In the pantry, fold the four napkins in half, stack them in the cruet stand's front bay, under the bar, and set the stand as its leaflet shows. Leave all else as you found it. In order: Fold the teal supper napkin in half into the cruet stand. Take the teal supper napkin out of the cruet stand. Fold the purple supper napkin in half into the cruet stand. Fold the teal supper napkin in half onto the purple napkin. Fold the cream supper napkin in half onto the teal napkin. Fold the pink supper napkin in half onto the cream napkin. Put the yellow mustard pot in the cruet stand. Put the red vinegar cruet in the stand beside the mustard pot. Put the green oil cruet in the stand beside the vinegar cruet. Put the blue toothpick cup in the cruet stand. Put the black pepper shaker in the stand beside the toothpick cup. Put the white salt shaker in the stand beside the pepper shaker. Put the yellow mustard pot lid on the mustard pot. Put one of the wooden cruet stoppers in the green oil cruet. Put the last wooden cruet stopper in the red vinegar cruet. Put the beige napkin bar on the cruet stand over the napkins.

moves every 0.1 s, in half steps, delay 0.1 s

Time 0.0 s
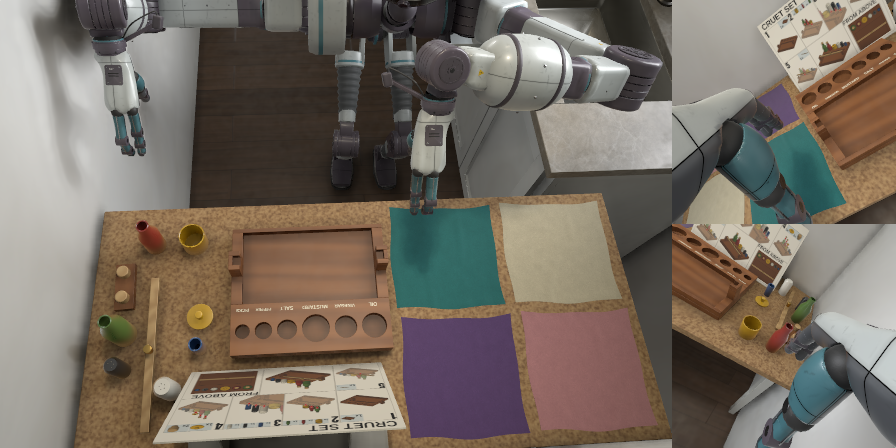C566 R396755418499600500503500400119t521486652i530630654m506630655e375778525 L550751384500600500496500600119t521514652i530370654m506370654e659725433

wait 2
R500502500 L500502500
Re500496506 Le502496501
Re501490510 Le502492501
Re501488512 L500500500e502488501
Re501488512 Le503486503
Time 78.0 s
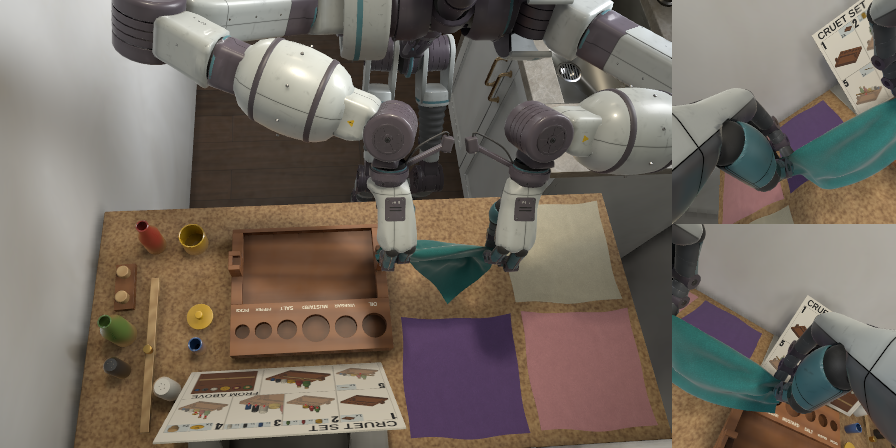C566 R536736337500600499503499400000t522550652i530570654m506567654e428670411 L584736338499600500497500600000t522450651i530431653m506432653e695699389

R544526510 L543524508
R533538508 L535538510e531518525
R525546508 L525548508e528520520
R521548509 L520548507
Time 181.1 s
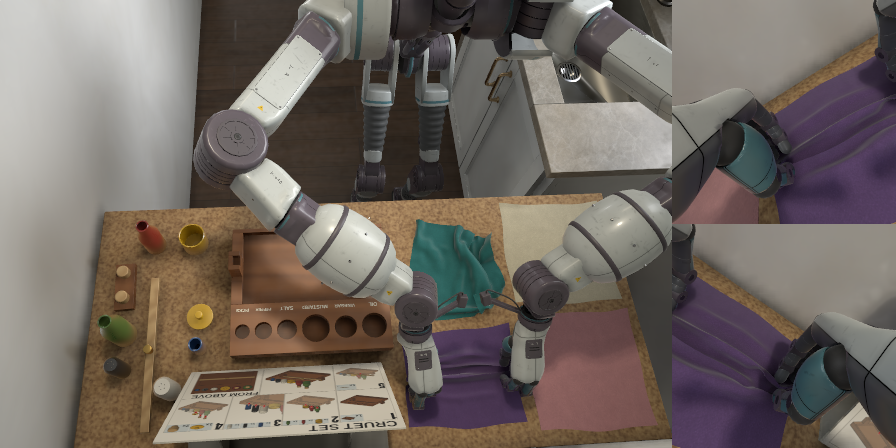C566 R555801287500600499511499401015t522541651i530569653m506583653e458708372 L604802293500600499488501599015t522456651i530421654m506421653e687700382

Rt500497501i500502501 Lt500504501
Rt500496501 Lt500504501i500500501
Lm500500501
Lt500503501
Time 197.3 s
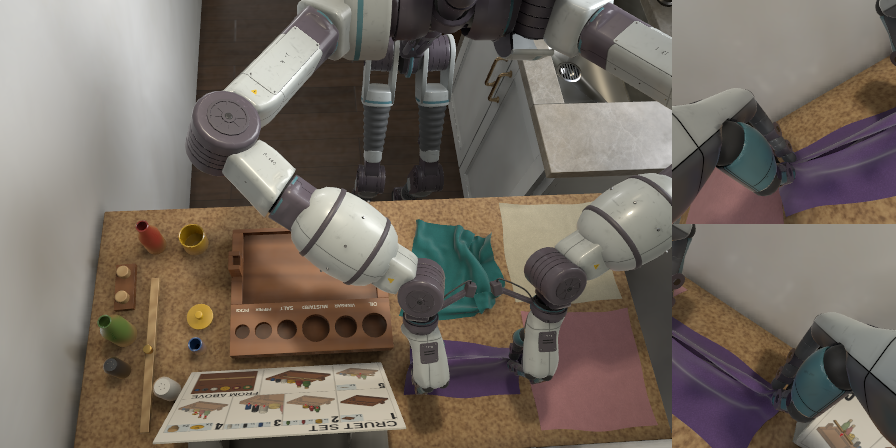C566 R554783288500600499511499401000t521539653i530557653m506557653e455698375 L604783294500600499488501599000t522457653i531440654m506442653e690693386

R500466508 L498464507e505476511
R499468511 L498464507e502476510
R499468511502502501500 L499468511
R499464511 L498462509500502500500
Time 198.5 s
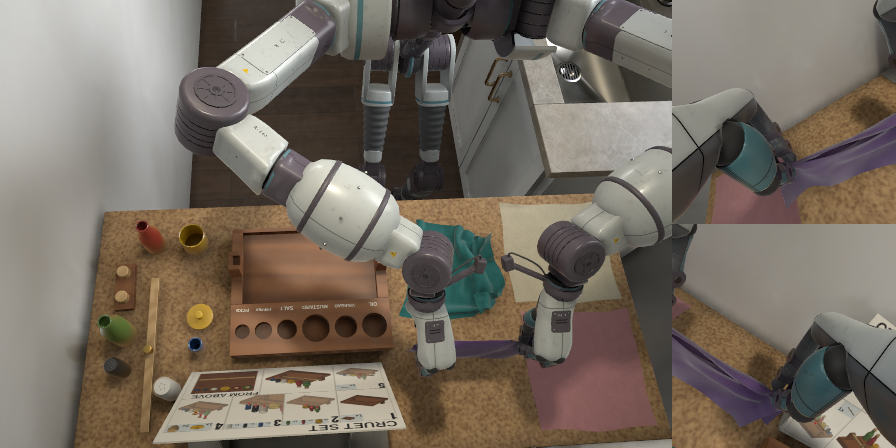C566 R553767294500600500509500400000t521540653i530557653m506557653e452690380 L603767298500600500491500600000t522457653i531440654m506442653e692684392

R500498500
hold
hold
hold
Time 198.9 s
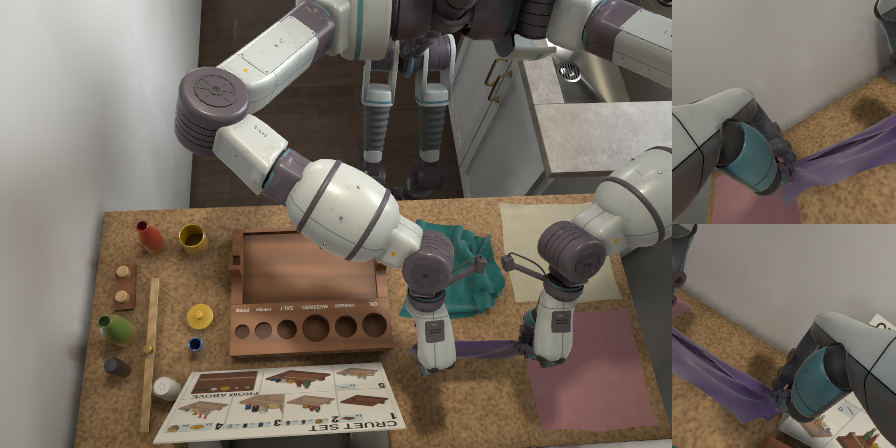C566 R553766294500600500509500400000t521540653i530557653m506557653e452689380 L603766298500600500491500600000t522457653i531440654m506442653e692684392

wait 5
R500496500t501510497i499499499m500503500 L500492500
R500490500t501498500i500515503m499515502 L498482500
R500482500t500487501i500528503m500528502 L498466500500500498500
R499476502500502500500t501483501i500532502m500530501 L499452502500502498500
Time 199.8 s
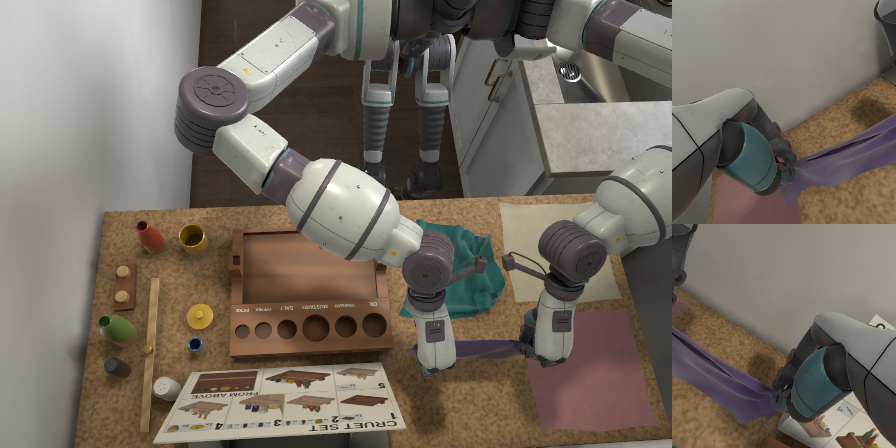C566 R553765294500600500509500400004t521540652i529562655m506566654e452688380 L603764298500600500491500600000t522457653i531440654m506442653e692683392

R497466503i500523500 L497434503498504500500e501472514
R497458503t500493500i500514498m500510500e496486507 L497422503498506500500e503464520
R497454503498500500500i500506499m500504500e494486510 L495414505498506499500e503464520
R493458506e490486511 L495414505498506499500e503470520
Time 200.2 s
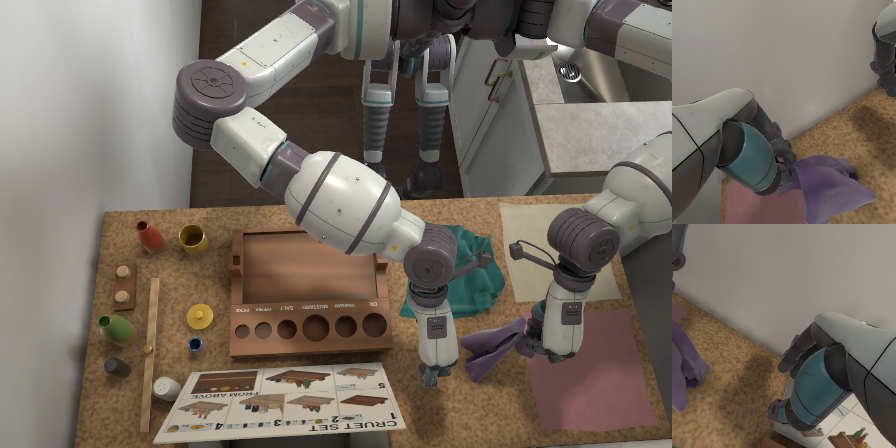C566 R553758294500600500509500400048t522523653i530592655m506592655e451685382 L602750299500600498494502600000t522457653i531440654m506442653e693676396

R487458507498500499500 L495414505496508501500e505472521
R482460509499500494500 L495416505494510501500e508474523
R478462510498498492500 L496416507494512500500e510476522
R474462513498498490500 L494414508492514500500e510478522
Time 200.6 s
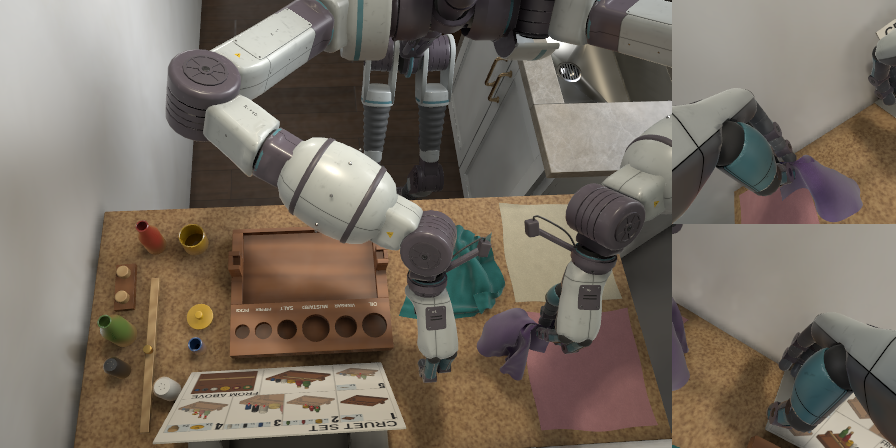C566 R550749296502600498509498400050t521523653i529593655m506593655e446683386 L601732300500600495500505600000t522457653i531440654m506442653e694671400

R471468516495498489500 L494414508492516502500e512480524
R467472517495498487500 L494416508492518502500e517500516
R465472515497498486500 L496416509490520501500e521516511
R465476517497498486500 L498422509490520501500e522514513
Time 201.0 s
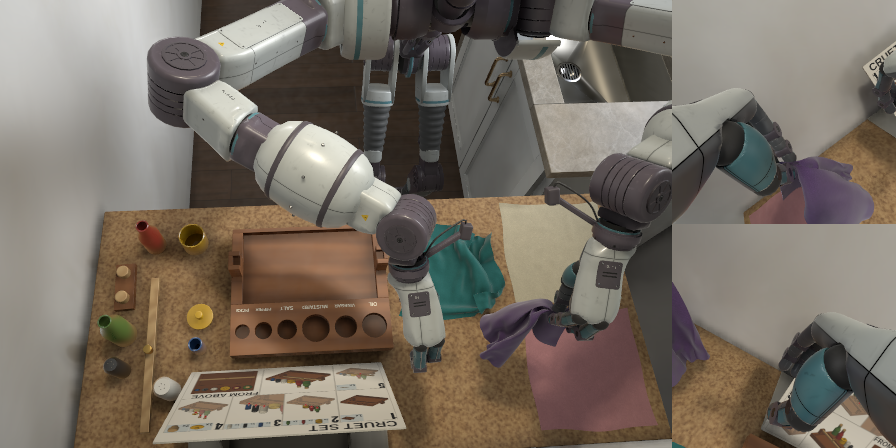C566 R544742299511599495510494401050t521523653i529593655m506593655e436685393 L600714301499599489512512599000t522457653i531440654m506442653e697670404

R470480514497498486500 L498430507490518502500e514500515
R476484512497500488500 L498444507492514502500e510494514
R482490509498500492500 L498462507494510501500e507496511
R487494505 L499474502496508501500
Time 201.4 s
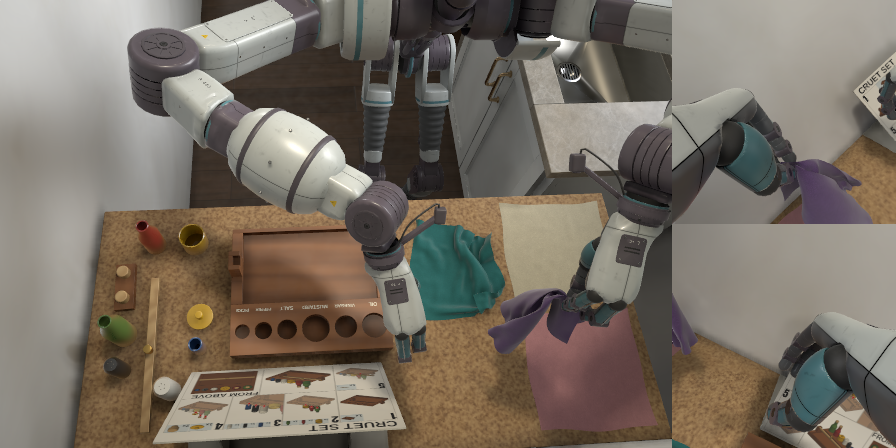C566 R539738302519598493510491401050t521523653i529593655m506593655e429688400 L599700303496598482524518595000t522457653i531440654m506442653e699669406

R494500501500498498500 L500488500
hold
hold
hold
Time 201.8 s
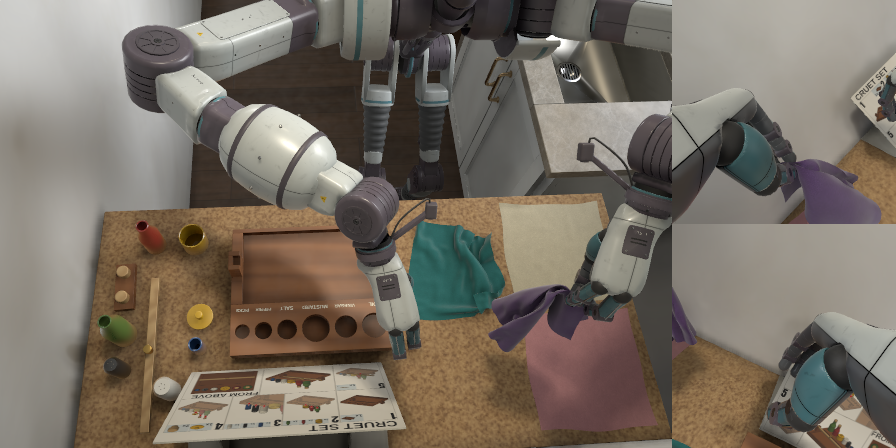C566 R538738302521598492511490401050t521523653i529593655m506593655e428688401 L599698303495598481526519595000t522457653i531440654m506442653e700669407

hold
B495500500
B485500500
B471500500
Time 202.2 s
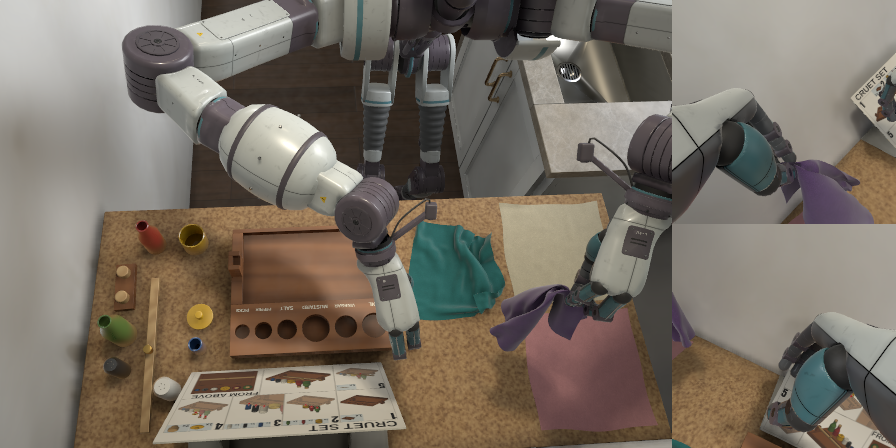C566 R538738302521598493511490401050t521523653i529593655m506593655e428688403 L599698303495598482526519595000t522457653i531440654m506442653e700670409

L501492512498500500500 B457500500
B446500500
B439500500
B436500500
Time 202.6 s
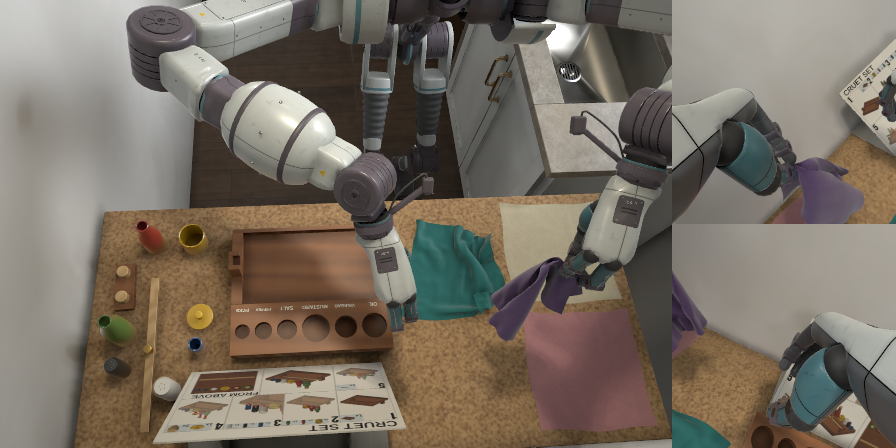C566 R537738321521598493511490401050t521523653i529593655m506593655e427688424 L599698322495598481526519595000t522457653i531440654m506442653e699670430

L500502498 B437500500
B441500500
B449500500
B459500500
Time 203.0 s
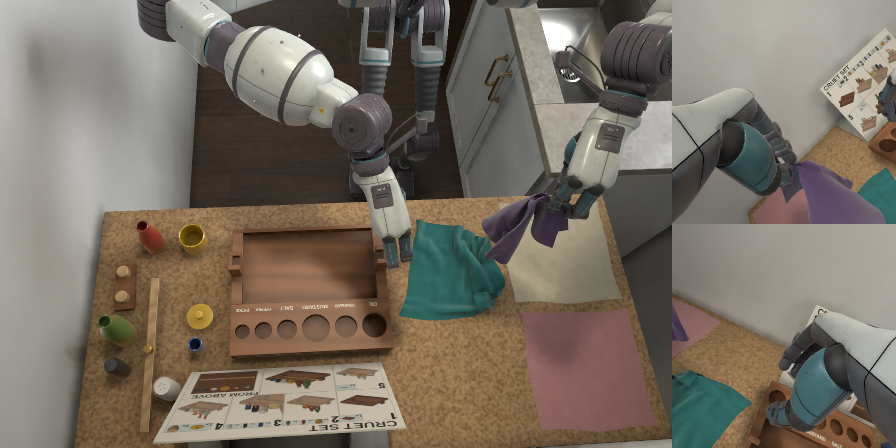C566 R536738348521598492511490401050t521523653i529593655m506593655e426688449 L598698349495598481526520594000t522457653i531440654m506442653e698670455

B472500500
B486500500
hold
hold
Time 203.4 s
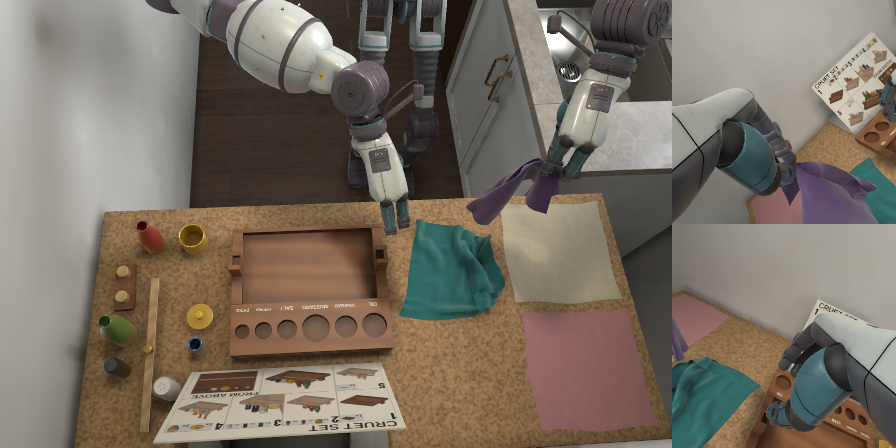C566 R536737359521597492511489401050t521523653i529593655m506593655e426688457 L598697360495598480526520594000t522457653i531440654m506442653e698670463

hold
hold
hold
hold
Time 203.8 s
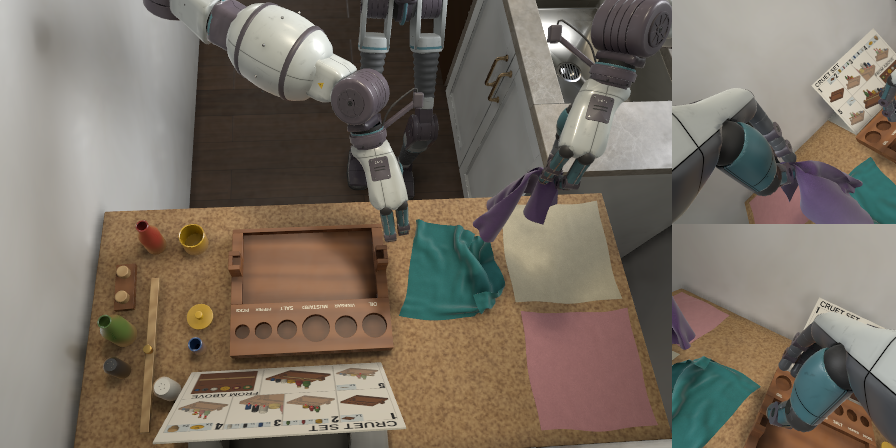C566 R536738357521598493511490401050t521523653i529593655m506593655e426688456 L598698358495598481526519595000t522457653i531440654m506442653e698670462

hold
hold
hold
hold
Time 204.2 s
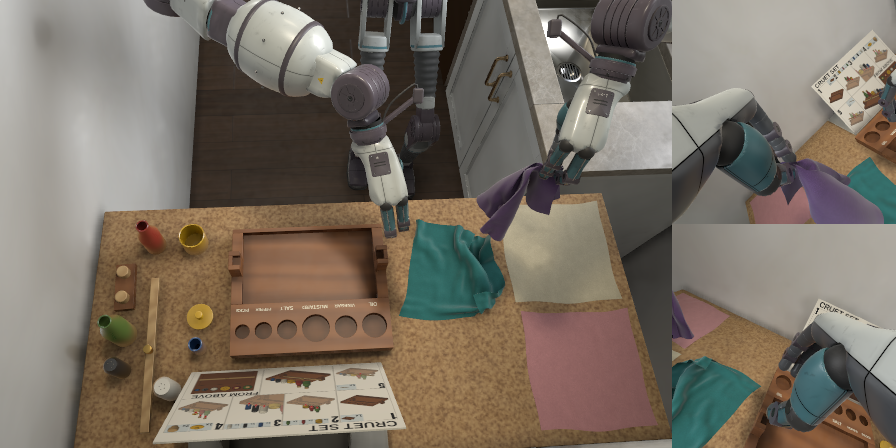C566 R536738358521598492511490401050t521523653i529593655m506593655e426688456 L598698358495598481526520595000t522457653i531440654m506442653e698670462

hold
hold
hold
hold
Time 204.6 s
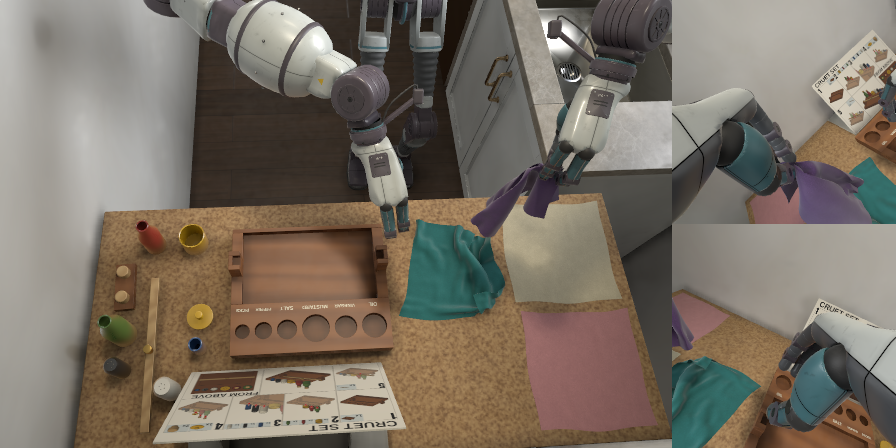C566 R536738358521598492511490401050t521523653i529593655m506593655e426688456 L598698359495598481526520594000t522457653i531440654m506442653e698670462

hold
hold
hold
hold
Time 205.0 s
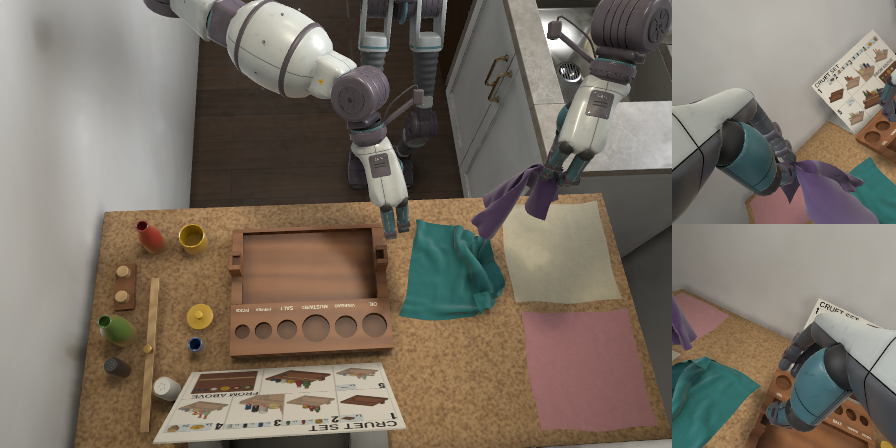C566 R536738358521598492511490401050t521523653i529593655m506593655e426688456 L598698358495598481526520595000t522457653i531440654m506442653e698670462

hold
hold
hold
hold
